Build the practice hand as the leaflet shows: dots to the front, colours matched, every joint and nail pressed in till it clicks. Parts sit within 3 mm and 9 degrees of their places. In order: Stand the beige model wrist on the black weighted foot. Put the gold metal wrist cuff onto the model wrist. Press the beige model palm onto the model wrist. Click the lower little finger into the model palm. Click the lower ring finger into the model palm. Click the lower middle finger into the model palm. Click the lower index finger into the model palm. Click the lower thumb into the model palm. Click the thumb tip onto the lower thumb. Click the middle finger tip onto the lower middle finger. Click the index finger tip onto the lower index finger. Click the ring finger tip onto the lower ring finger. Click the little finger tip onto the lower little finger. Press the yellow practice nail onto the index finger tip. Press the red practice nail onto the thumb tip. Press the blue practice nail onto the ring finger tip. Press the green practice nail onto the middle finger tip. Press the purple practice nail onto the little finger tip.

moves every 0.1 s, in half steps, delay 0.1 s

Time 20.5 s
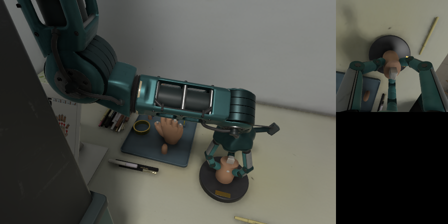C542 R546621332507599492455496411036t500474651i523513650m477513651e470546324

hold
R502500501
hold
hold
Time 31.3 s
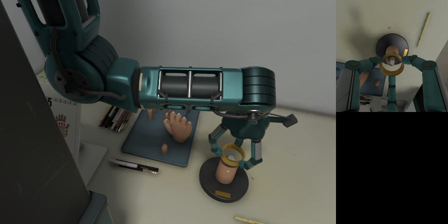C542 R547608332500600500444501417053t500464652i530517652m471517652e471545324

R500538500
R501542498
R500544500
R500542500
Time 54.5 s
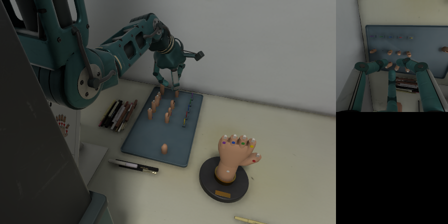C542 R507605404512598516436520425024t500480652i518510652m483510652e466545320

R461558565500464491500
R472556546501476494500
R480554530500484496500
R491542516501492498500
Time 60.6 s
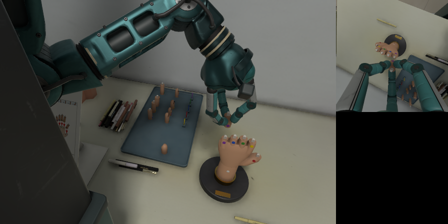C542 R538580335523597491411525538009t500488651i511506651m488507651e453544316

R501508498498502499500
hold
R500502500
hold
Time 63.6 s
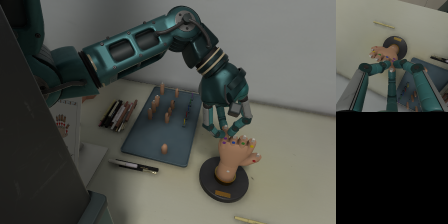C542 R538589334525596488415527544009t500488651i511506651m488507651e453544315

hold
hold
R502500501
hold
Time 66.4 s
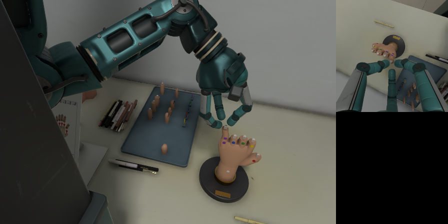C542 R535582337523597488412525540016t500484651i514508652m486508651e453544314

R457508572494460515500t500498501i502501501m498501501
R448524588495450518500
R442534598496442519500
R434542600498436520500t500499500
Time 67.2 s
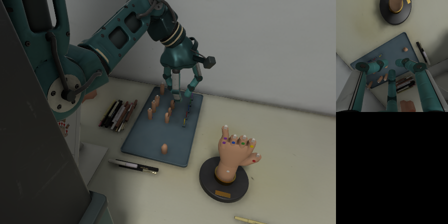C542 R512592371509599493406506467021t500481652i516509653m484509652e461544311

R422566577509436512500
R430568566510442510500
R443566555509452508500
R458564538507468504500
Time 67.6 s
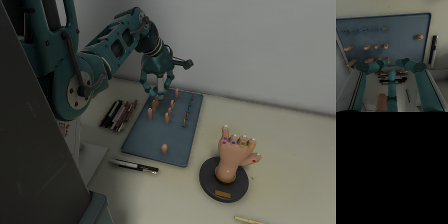C542 R496605387503600500429502430021t500481652i516509653m484509652e464544311

R473562524505480503500
R486550513505488503500
R494532506
R497518501
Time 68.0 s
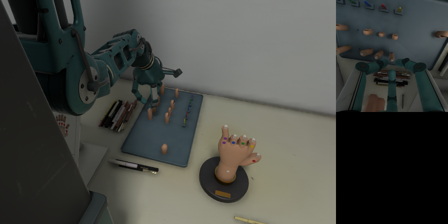C542 R490618393501600503442503418021t500481652i516509653m484509652e466545314

R500510500
hold
R500502500500500500500
hold
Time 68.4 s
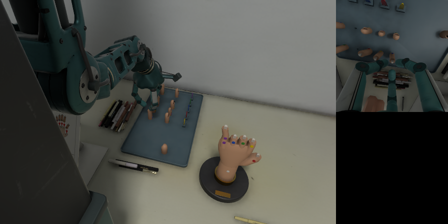C542 R490620393500600504443503418021t500481652i516509653m484509652e466545315

hold
R502504501t500499500i502501500m499501500
R502510501500498500500t500498500m498501500
R500518500498498499500
R501526498498498499500
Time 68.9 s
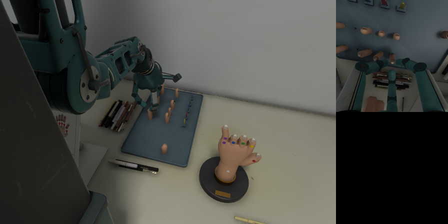C542 R490621393500600504443503418023t500480652i517510653m483510652e466545315

R500528500501498498500
R500528500
R500522500
R502514501
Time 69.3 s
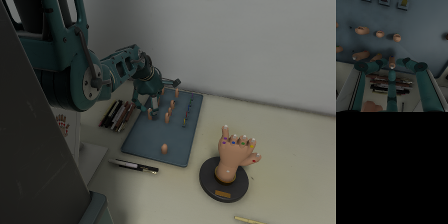C542 R490627393501600503444503417025t500479652i518510653m482510652e466545317

hold
hold
hold
Rt500504500i495497500m504498500
hold
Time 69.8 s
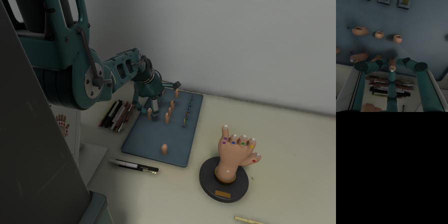C542 R490629393501600504444503417025t500479652i518510653m482510652e466545318

Rt500504500m504498500
Rt500504500i495497500m504497500
Rt500504500i495497500m504497500
Rt500504501i499500500m501500500
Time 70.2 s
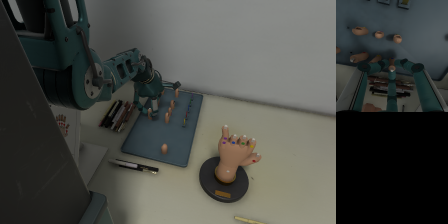C542 R490629393501600504444503417015t500484652i513507653m486508653e466545318

Rt500504498i493496496m506496496
R500502500t500512493i482490488m518490489
Rt500520487i472484479m527484480
Rt500522487i471483478m528484479
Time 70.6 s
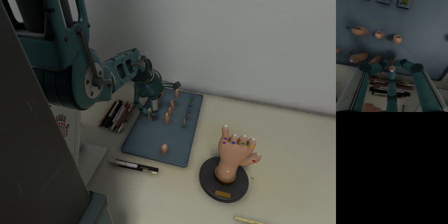C542 R490629393501600504444503417011t500486652i511507652m487507652e466545318

Rt500521487
hold
hold
Rt500520488
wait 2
R500488500
R501472498
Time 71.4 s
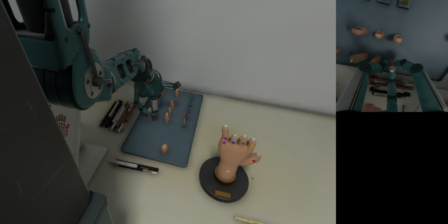C542 R490629393501600504444503417010t500487651i511506652m488507652e466545318

R508452493500506500500
R518438485497514501500
R532432477497524501500
R545434466497532501500
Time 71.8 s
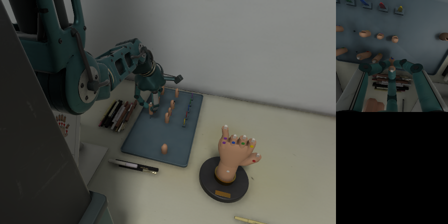C542 R492620392501600503440503420010t500487651i511506652m488507652e465545314

R562434452497544501500
R574432439496552500500
R581434431497558498500
R581436426497562498500
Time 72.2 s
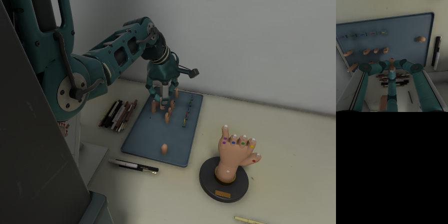C542 R503606382501600502420501440010t500487651i511506652m488507652e462544311

R579440421498564496500
R580442419498564496500
R580444416499564497500
R579444414499564497500
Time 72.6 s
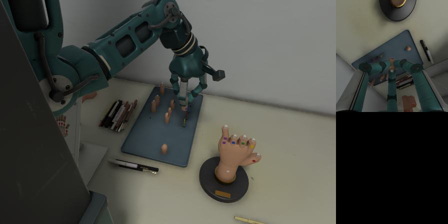C542 R520593366502600501402502481010t500487651i511506652m488507652e458544313

R577446413499562497500
R575446412498562495500
R564450416500558496500
R553458422499552497500
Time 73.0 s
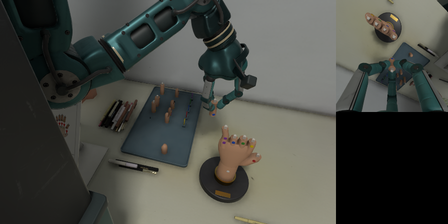C542 R535582348504600501403503525010t500487651i511506652m488507652e462545321

R537470436498542499500
R521484450498530499500
R511498469498518499500
R504508484498510499500
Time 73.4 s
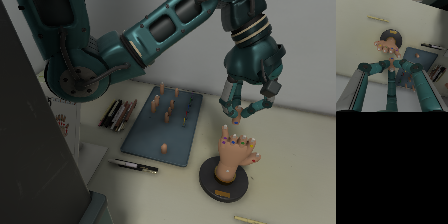C542 R543575335505600500415504553010t500487651i511506652m488507652e469545325

R501510494
hold
R500504500
hold
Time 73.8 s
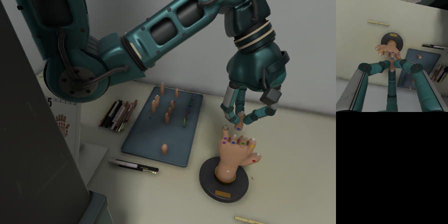C542 R544577333505600499418505557010t500487651i511506652m488507652e468545325

hold
hold
R500502500500498500500
R502504501499496502500
R502506501498496503500i471485479m528485480
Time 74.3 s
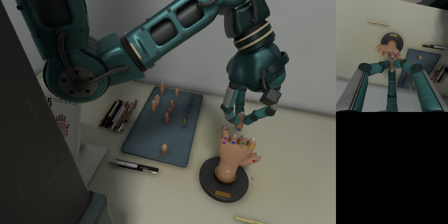C542 R544577333505600499418505556010t500487651i511506652m488507652e468545325

R502506501500494504500i471485479m528485480
R500508500i471485479m528485480
R500510500i471485479m528485480
R498512499i471485479m528485480
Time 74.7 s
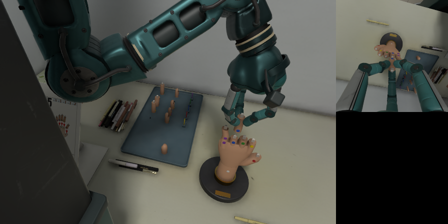C542 R544578333503600499416503554010t500487651i511506652m488507652e469545325

R500512500i471485478m528485480
R500510500i471485478m528485480
R500510500i471485478m528485480
R500510500i471485479m528485480
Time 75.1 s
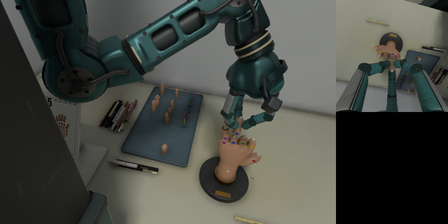C542 R544581333503600499416503554010t500487651i511506652m488507652e468545324

R500512500i471485478m528485480
R500512500i471485478m528485480
R500510500i471485478m528485480
R500510500i471485478m528485480
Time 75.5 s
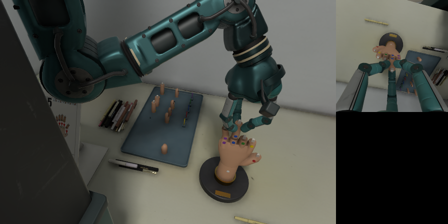C542 R544583333503600499416503554010t500487651i511506652m488507652e467545324

R500510500i471485478m528485480
R500512500i471485478m528486480
R500516500i471485479m528486480
R500520500i471485479m528486480
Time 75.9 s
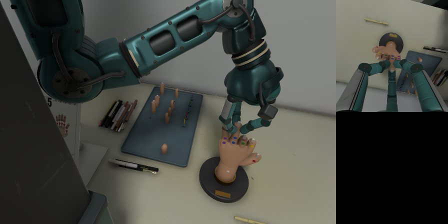C542 R544584333503600499416503554010t500487651i511506652m488507652e467545324

R500522500i471486479m528486481
R500522500
hold
R504502500500500500500
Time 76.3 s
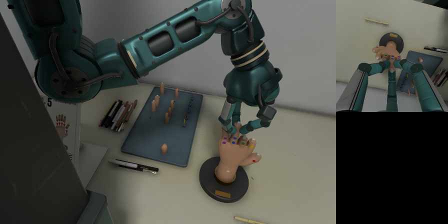C542 R544585333504600499416504554010t500487651i511506652m488507651e467545324

R502502501499500502500
Rm528484480
hold
hold
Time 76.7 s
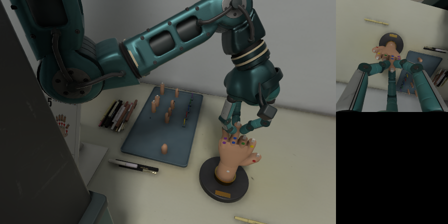C542 R544585333503600499416504554010t500487651i511506652m488507652e467546324

hold
R502500501
hold
hold
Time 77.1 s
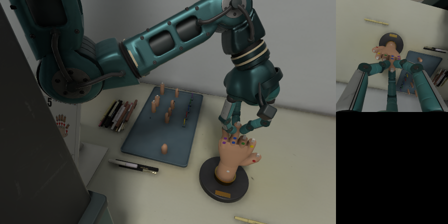C542 R544585333503600499416504554010t500487651i511506652m488507652e467545324

hold
R500500500
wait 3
Rt500519489i473484480m526485481
Rt500510495i486492492m514492492
Rt500499500i499500500m501500500
Ri501500500m499500500
Rt500499500i501501500m499501500
Rt500499499i501501499m499501499
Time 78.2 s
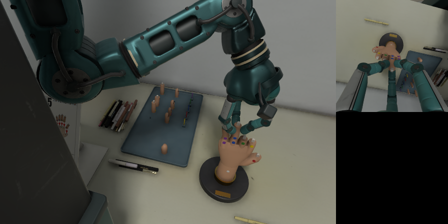C542 R544584333503600499416504554014t500485652i513507653m486508652e466545324

Rt500498499i502501499m498501499
Rt500498500
Rm499501500
Ri502501501
Rt500499501
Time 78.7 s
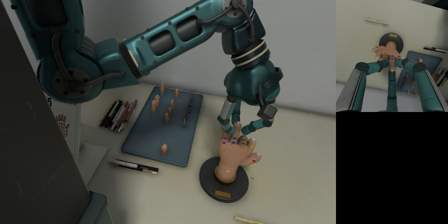C542 R544585333503600499416504554019t500483651i515509652m484509652e466545324

R500494500t500499501m499501501
R500482500t500499501i501501500
R499470506502496501500t500499500
R494460515502492501500
R489462528502486501500
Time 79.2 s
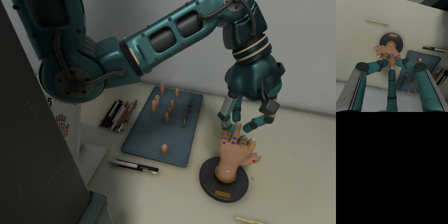C542 R544581333503600499415503553022t500481652i516509653m483510652e467545324

R483472541503478499500
R475490560503470499500
R465506577504462498500
R456518594506454497500
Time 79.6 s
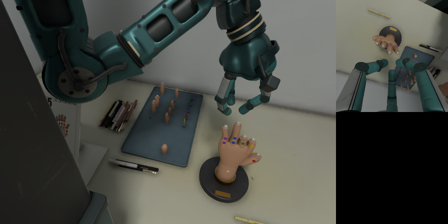C542 R540576342504600501408503540022t500481652i517510653m483510652e467545324

R448528604506448497500
R446536612507444495500
R445540614507444495500
R445542614508444493500
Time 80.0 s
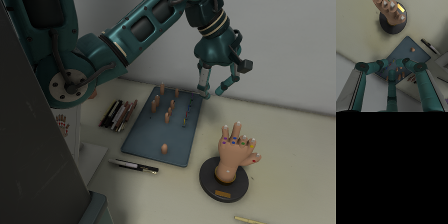C542 R531580363506600506400505505022t500481652i517510653m483510652e462545320

R447544613508446493500
R446546612508446493500
R447546613508446493500
R446548612508448491500
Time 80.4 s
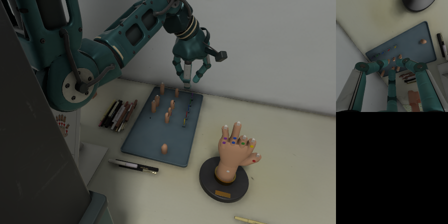C542 R519589386507599512406511467022t500481652i517510653m483510652e464545318

R448550611508448491500
R448552611506448490500
R451556610506450490500
R456558602506454490500
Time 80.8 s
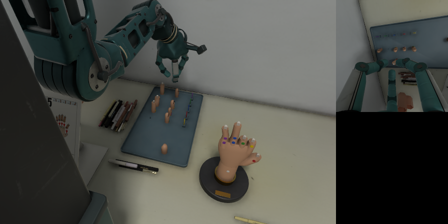C542 R508600409508598518426518435022t500481652i517510653m483510652e468545325

R463558589505460491500
R471556571504470493500
R483554550505480496500
R492546530504490498500
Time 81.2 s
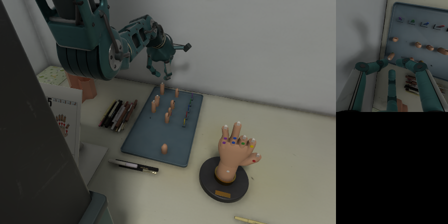C542 R500611428509597522449524418022t500481652i517510653m483510652e471544338

R497532514503496499500
R500520504
R500512500
R500506500
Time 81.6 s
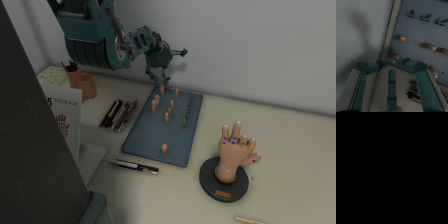C542 R499619432509597524453526416022t500481652i517510653m483510652e472543343

hold
hold
R500502500t500499500i501500500
R502506501t500498500i501501500m499501500
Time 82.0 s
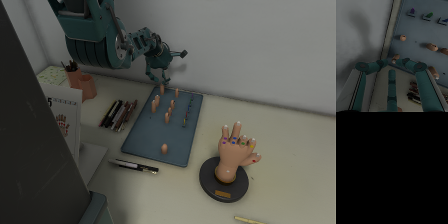C542 R499620432509597524453526416022t500481652i517510653m483510652e472543344

R503510499
R504516500498498499500
R504524500
R503528502
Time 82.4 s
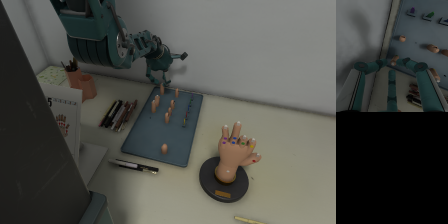C542 R500622432509597524454525415025t500479652i518510653m482510652e472543345

R503530499
R500522500
R500514500
hold
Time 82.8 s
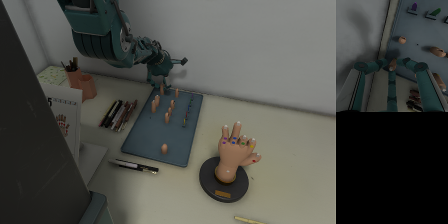C542 R500628432509597524454525415025t500479652i518510653m482510652e474542349

hold
R500500500
hold
hold
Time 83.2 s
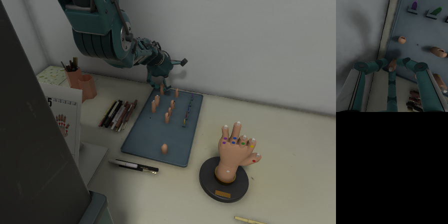C542 R500628432509597524454525415025t500479652i518510653m482510652e474542349

Rt500502500i497498500m502499500
Rt500504500i495497500m504498500
Rt500504500m504498500
Rt500504500i495497500m504497500
Rt500504500i495497500m505497500
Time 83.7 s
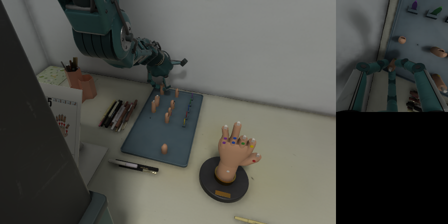C542 R500628432509597524454525415017t500483652i514508653m485509653e474542349

Rt500505500i499499499m501500499
Rt500507496i489494493m511494494
Rt500516491i478488485m521488486
Rt500521486i471483477m529483478
Ri472484479m528484479
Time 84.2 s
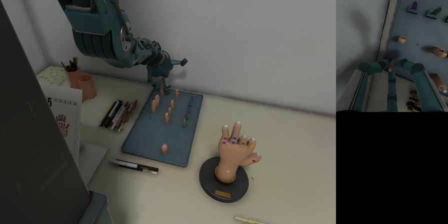C542 R500628432509597524454525415012t500486652i512507652m487508652e474542349

Rt500520488
hold
Rt500519489
hold
hold
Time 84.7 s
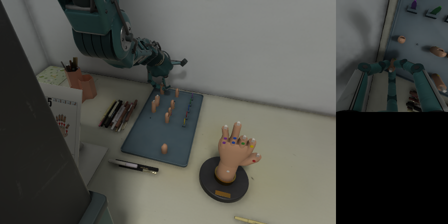C542 R500628432509597524454525415011t500486651i511507652m487507652e474542349

hold
R502486501
R501472498
R505456487500504500500
R511444469499510502500
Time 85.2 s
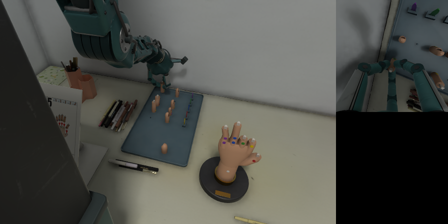C542 R500625432509597524454526415011t500486651i511507652m487507652e473542347

R519438451500518504500
R528440435499524506500
R542440418497532505500
R552440408496540507500
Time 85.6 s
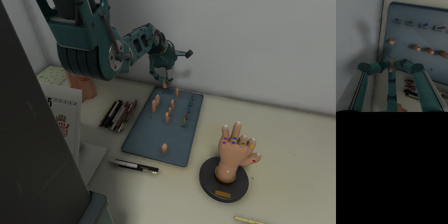C542 R504613423509597523444524421011t500486651i511506652m487507652e471545335

R556442401495546509500
R558446397493548508500
R561448397494548506500
R561450397495548504500
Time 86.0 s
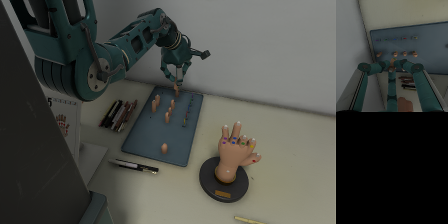C542 R515601403510598517421518441011t500486651i511507652m487507652e467545323

R562452395495550504500
R562452395493550505500i472485479m528485479
R564452396494550503500i472485479m528485479
R564454396494550503500i472485479m528485479
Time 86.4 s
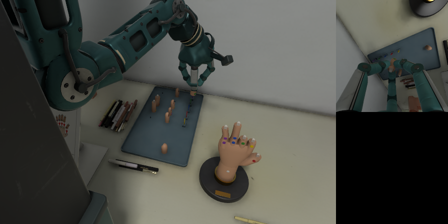C542 R527591381510599511405513470011t500486651i511506652m487507652e463545319

R563456393495552502500i472486479m528485479
R561454392495552502500i472486479m528485479
R559454391493550501500i472486479m528485479
R556458394493550501500i472486479m528485479
